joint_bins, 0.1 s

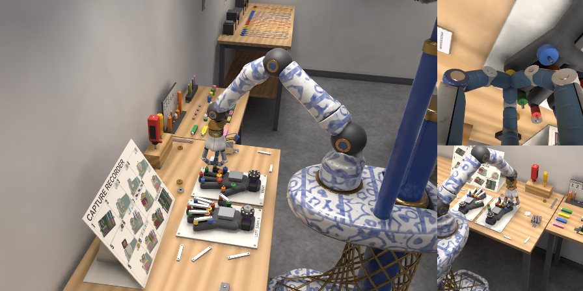R joints 24 49 5 95 -7 36 -105, 529 -175 56, 0 -1 -100, 0 100 -1, 0, tips 0 -7 131, 7 4 130, -7 4 131. Torso joints 591. Base. Camera 289 1164 1013, 14 -83 -54, -98 -18 3

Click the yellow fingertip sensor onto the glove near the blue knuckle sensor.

128 127 128 128 128 129 128 2 128 127 128 129 128 128 127 128 128 128 128 128 128
